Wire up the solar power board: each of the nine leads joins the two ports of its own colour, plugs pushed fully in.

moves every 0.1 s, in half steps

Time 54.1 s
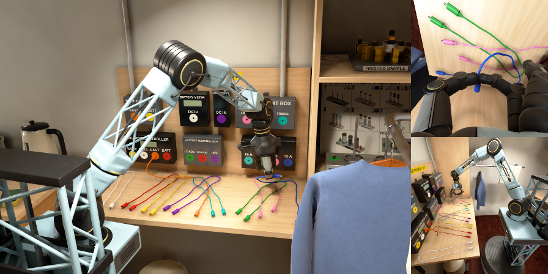C521 R557680607513599498499502600000t500487659i530600674m500507661r470600674e482554532

R526502501500434500500t500520486i500497501r500497501
R526502503498434498500i500497501m500469475r500497501
R527504505498436498500t500521485r500497501
R527506507500436498500i500498501m500468474r500498501
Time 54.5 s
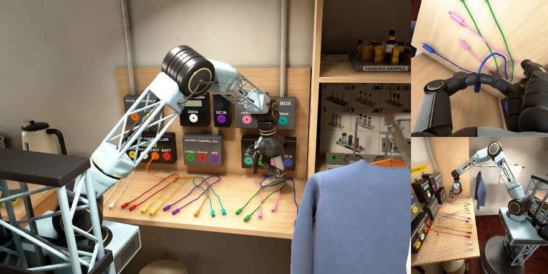C521 R562681608514599503455504589000t500487659i530596675m500507661r470596675e488558527

R529506509500436500500
R529506509500434500500r500499501e545538469
R530508517500434498500i500499501e546542475
R532510521500436496500e546546481
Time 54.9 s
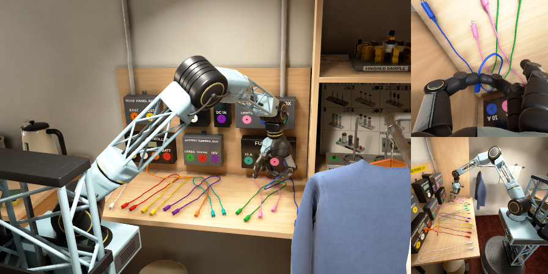C521 R567682610512599508423504564000t500487658i530595676m500507661r470595676e497565521

R534512533500436496500e546552495
R535516543500438498500
R534520559500446498500r500499500
R533522567500460496500
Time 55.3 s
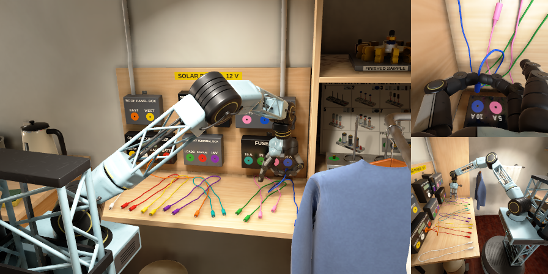C521 R575685620509599512403506523000t500487658i530595676m500507661r470594676e506576522

R522518560500478496500
R514510539
R506502519
R501502510502500500500t500518487i500498501m500471478r500499501
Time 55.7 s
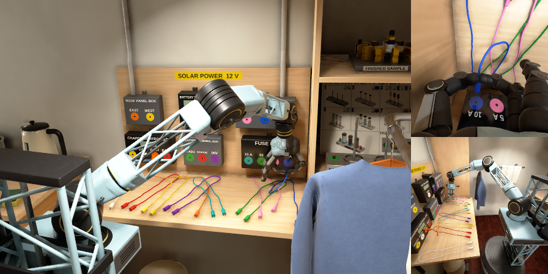C521 R578688628509599512402507517000t500487658i530595676m500507661r470594676e509583529

R499502506t500515490i500494502m500476483r500494503
Rt500512493m500481488
Rt500510493i500497501m500483489r500497501
Ri500502500r500502499
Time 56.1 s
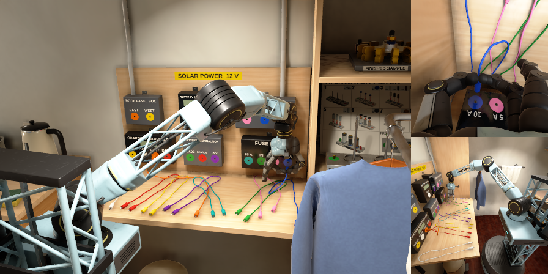C521 R578688628509599512402507517000t500487659i530590678m500507661r470589678e509584529

hold
Rt500511493i500503499r500504499
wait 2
R501492512
R504484522
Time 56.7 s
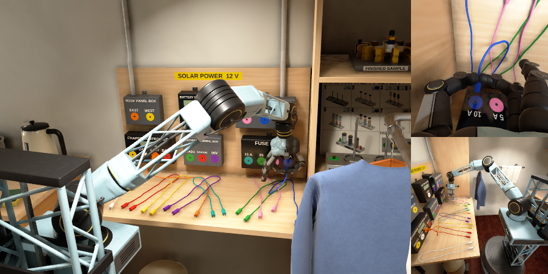C521 R578687629509599513402507517000t500487659i530593677m500507661r470594677e509584529

R505486528
R506492521500502500500
R504498518
R504498518
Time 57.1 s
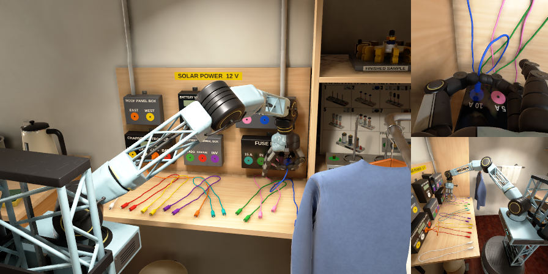C521 R579685633509599512402507518000t500487659i530593677m500507661r470594677e509586533

R502500516
R501500514
R501500510
Rt500512493i500501499m500481488r500501499
